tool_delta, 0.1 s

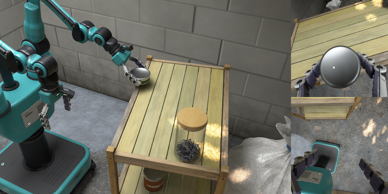R -357 837 904, 0 100 0, -44 0 -90, 116. L -15 797 1148, 69 69 -23, -32 0 -95, 95. Camera 1123, 0 62 78, 100 0 0

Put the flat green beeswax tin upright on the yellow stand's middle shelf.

R500500500500500500500 L449524462500499500489
